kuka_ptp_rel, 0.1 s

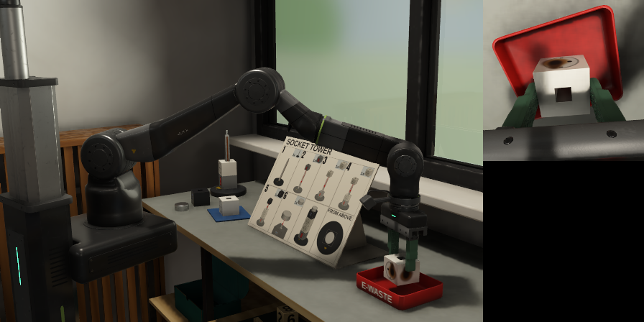R joints 61 74 32 0 74 -34, 358 -675 76, 0 0 -100, 46 89 0, 56. Torso joints 487. Base. Camera -772 -1286 575, 70 68 -21, 69 -72 -2

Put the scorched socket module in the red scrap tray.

PTP_REL {A1 -0.06, A2 0.67, A3 -0.01, A4 0.00, A5 -0.66, A6 0.06}
GRIP(45.7)
